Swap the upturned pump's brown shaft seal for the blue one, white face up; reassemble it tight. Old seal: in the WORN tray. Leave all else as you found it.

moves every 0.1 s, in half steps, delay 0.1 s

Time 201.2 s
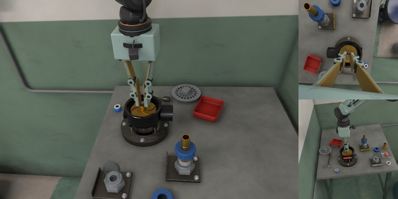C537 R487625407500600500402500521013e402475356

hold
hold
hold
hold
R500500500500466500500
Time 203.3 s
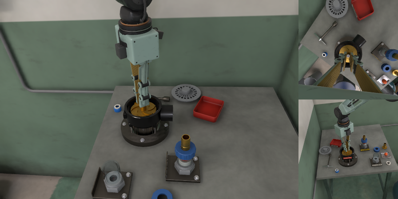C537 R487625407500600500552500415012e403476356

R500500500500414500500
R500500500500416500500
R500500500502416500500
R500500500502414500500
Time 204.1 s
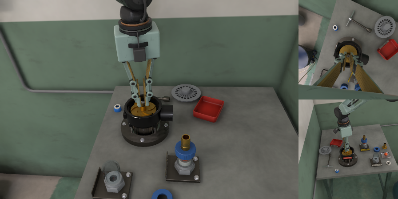C537 R487625407499600500596500529012e403476356

R500500500500416498500
R500500500500416500500
R500500500500414500500
R500500500500414500500
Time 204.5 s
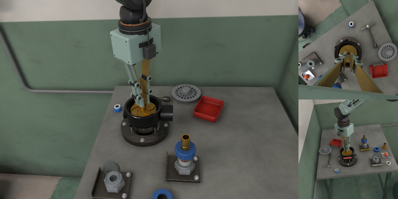C537 R487625407500600500561501579012e403476356

R500500500500414500500
R500500500500416500500
R500500500500414500500
R500500500502414500500
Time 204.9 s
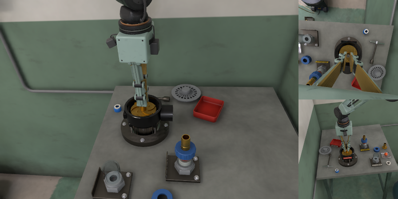C537 R487625407500600500504500600012e402476356

R500500500500424500510
R500500500500456500509
hold
hold
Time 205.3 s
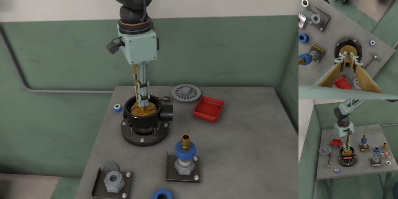C537 R487625407500600500468500595012e403476356

hold
hold
hold
hold
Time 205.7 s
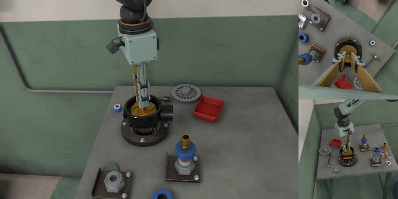C537 R487625407500600500469500595021e403476356

R500500500500510500500
R500500500500542500500
R500500500500570500500
R500500500500584500500
R500500500500586500500
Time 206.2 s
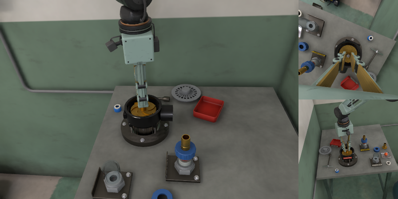C537 R487625407500600500503500600021e403476356

R500500500500586500500
R500498500500586500500
R500498500500586500500
R500500500500586500500
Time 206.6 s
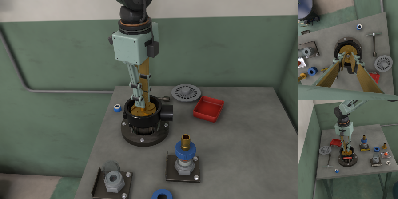C537 R487625407500600500561500580021e402475356

R500502500500584500500
R500500500500584500500
R500498500500584500500
R500498500500586500500
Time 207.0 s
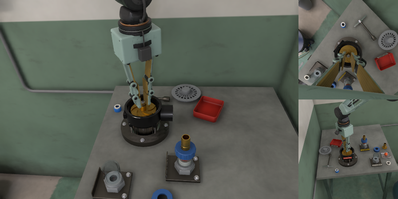C537 R487625407500600500595500530021e402475356

R500500500500586500500
R500502500500586500500
R500500500500584502500
R500500500500586502500
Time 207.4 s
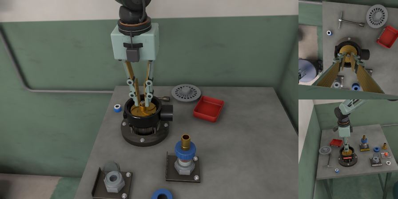C537 R487625407500600500595500469021e402475356

R502500500500586500500
R500500500500586500500
R500500500500584500500
R500500500500584500500
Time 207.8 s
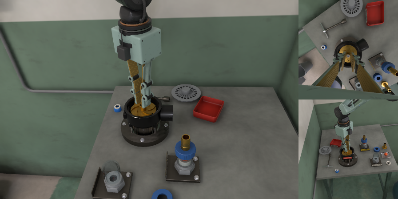C537 R487625407500600500559500419021e402475356

R500500502500586500500
R500500502500586500500
R500500500500584500500
R500500498500584500500
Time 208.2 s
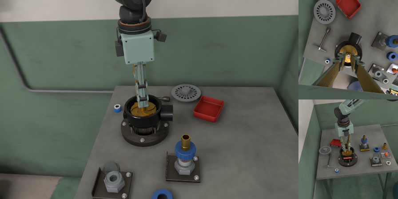C537 R487625407500600500501500400021e402475356

R500500500500586502500
R500500500500586502500
R500500500500586500500
R500500500500584500500
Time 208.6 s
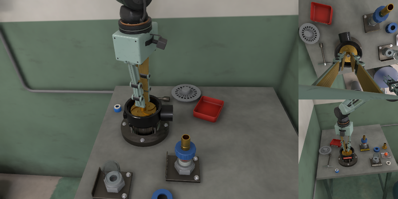C537 R487625407500600500443500418021e402476356

R500500500500584500500
R502502500500586500500
R500500500500586500500
R500498500500586500500
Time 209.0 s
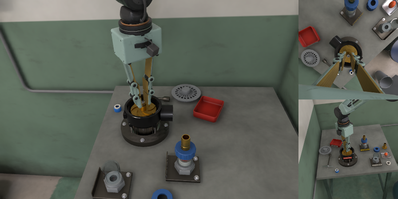C537 R487625407500600500406500466021e403476356

R500500500500586500500
R500500500500570500500
R500500500500536500500
R500500500500510500500
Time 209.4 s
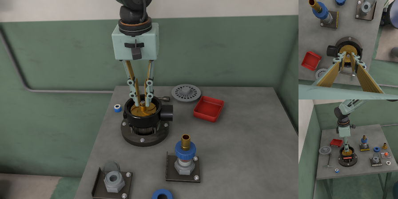C537 R487625407500600500401500516021e402475356

hold
R500500500500498500479
hold
R500500500500500500500
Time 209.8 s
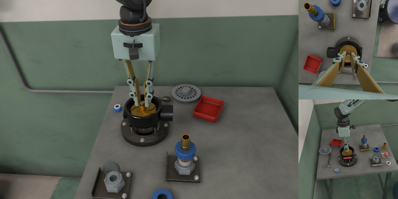C537 R487625407500600500402500520013e402475356

hold
hold
hold
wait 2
R500500500500466500500
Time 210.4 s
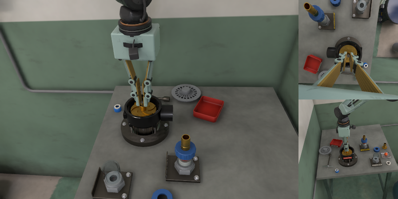C537 R487625407500600500402500521012e402475356

R500500500500430500500
R500500500500414500500
R500500500500416500500
R500500500500416500500
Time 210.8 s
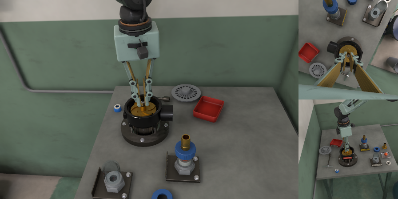C537 R487625407500600500403500474012e402475356

R500500500500414500500
R500500500500414500500
R500500500500414500500
R500500500500414500500
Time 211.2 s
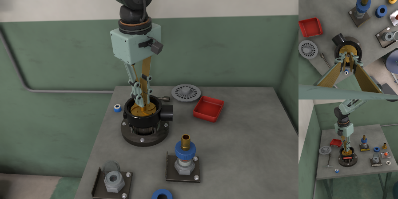C537 R487625407500600500436500423012e402476356

R500500500500414500500
R500500500500416500500
R500500500500416500500
R500500500500414500500
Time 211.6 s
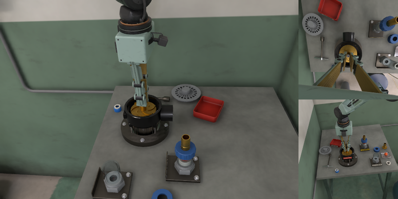C537 R487625407500600500485500401012e402475356

R500500500500414500500
R500500500500416500500
R500500500502416500500
R500500500502414500500
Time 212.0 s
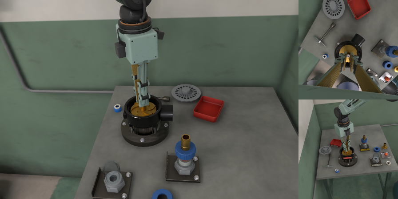C537 R487625407500600500552500415012e402475356

R500500500500414500500
R500500500500414500500
R500500502500414500500
R500500500500414500500
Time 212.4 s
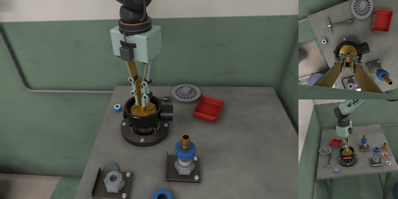C537 R487625407500600500589500454012e402475356

R500500502500416500500
R500500500500416500500
R500500500500414500500
R500500500500414500500
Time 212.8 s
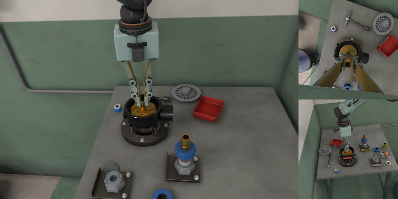C537 R487625407500600500598500522012e402476356

R500500500500416500500
R500500502502416498500
R500500502502414500500
R500498500500414500500
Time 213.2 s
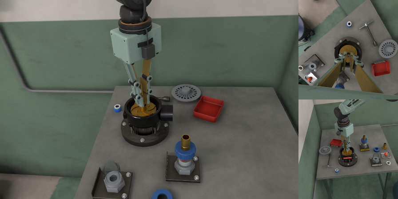C537 R487625407500600500567500574012e403475356

R500498500500414500500
R500498500500414500500
R500498500500414500500
R500498502500414498500
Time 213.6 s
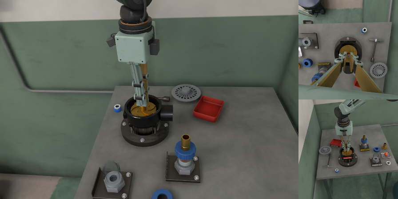C537 R487625407499600500511500599012e402476356

R500498500502426500510
R500500500500456500509
hold
hold
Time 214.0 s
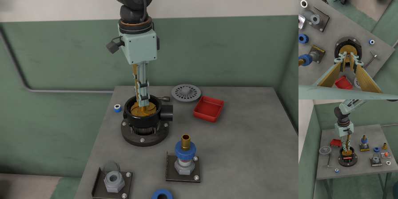C537 R487625407500600500468500595022e402475356

R500500500500512500500
R500500500500542500500
R500500500500570500500
R500500500500584500500
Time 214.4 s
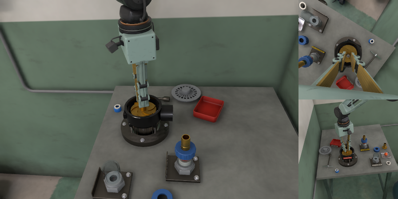C537 R487625407500600500487500599021e402475356

R500500500500586500500
R500500500500586500500
R500500500500586500500
R500500500500586500500
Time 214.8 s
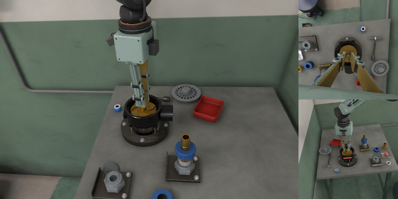C537 R487625407500600500547500588021e402475356

R500498500500586500500
R500500500500586500500
R500500500500586500500
R500500500500584500500
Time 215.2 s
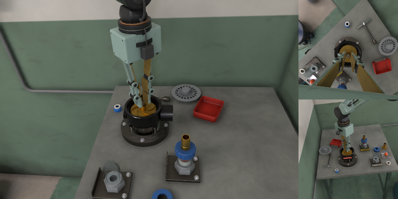C537 R487625407500600500586500551021e402475356

R500500500500584500500
R500500500500586500500
R500500500500586502500
R500500500500586502500
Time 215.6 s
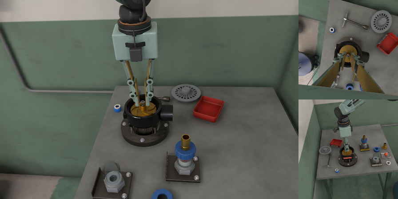C537 R487625407500600500599500484021e402475356

R500500500500584500500
R500500500500584500500
R500500500500586500500
R502500500500586500500
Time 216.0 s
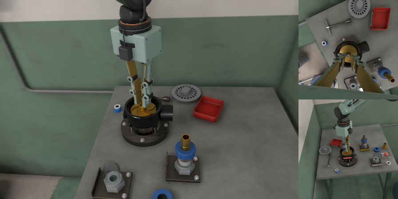C537 R487625407500600500571500430021e402475356

R500500500500586500500
R500498500500584500500
R500500500500586500500
R500502500500586500500
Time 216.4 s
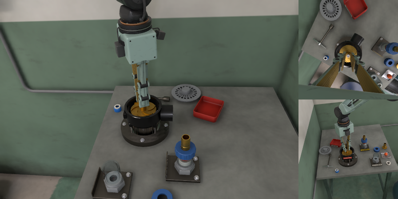C537 R487624407500600500517500401021e402475356

R500500500500586500500
R500498500500584500500
R500500500500584500500
R500502500500584500500
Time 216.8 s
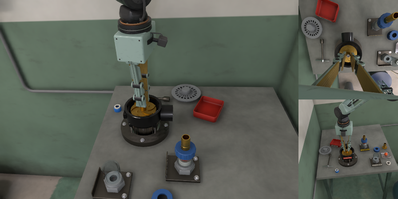C537 R487625407500600500456500410021e402475356

R500500500500586500500
R500498500500586500500
R500500500500586500500
R500500500500584500500
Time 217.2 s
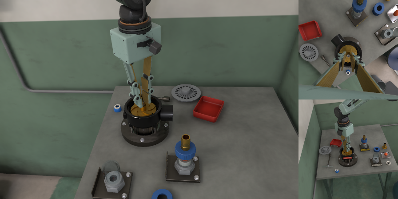C537 R487625407500600500412500452021e402475356

R500500500500584500500
R500500500500586500500
R500500500500570500500
R500500500500538500500
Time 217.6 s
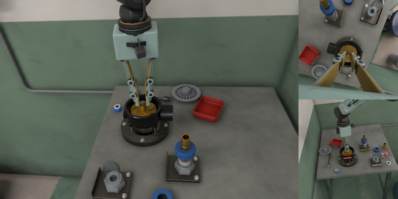C537 R487625407500600500400500504021e402475356

hold
hold
R500502500500498500479
hold
